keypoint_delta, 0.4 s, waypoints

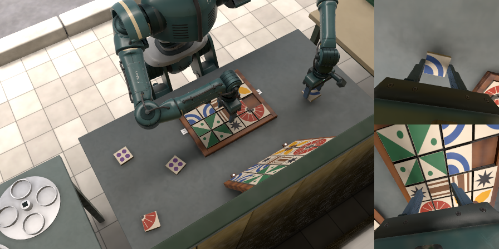R 112 1166 723, -1 100 3, -50 -3 86, 70. L 465 1170 816, 1 100 0, -84 1 -54, 55. Base. Camera 1220, -3 87 50, 100 3 0

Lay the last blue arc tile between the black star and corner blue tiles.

R436500407496499498504499502 L396488498506501505493501496 B500500500
